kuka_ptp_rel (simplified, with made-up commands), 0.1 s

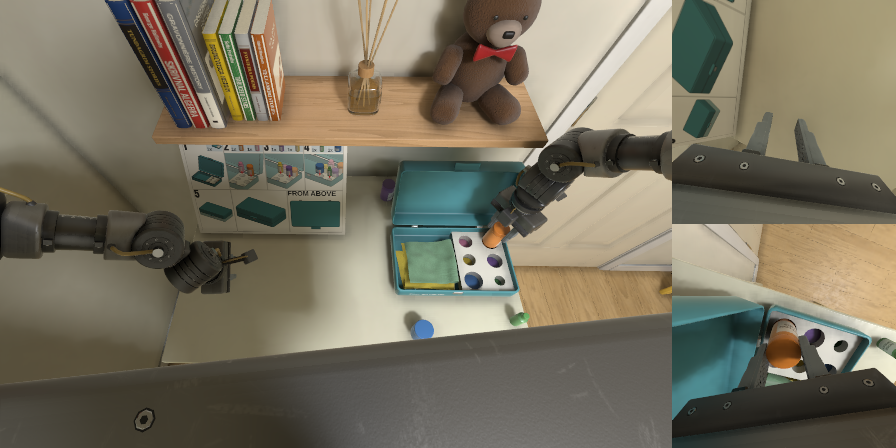R joints 76 51 -123 81 -45 -2 -172, 466 -471 892, 0 0 -100, -92 -40 0, 41. L joints 65 35 -117 108 -39 -50 53, 436 221 886, 37 -4 -93, -93 7 -37, 32. Torso joints 939. Base. Head -6 60. Camera 117 -7 1618, 49 -5 -87, -10 -99 0

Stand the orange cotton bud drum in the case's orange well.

R: PTP_REL {A1 -0.14, A2 -0.20, A3 0.01, A4 -0.35, A5 0.08, A6 0.13, A7 -0.06}
R: GRIP(32.8)
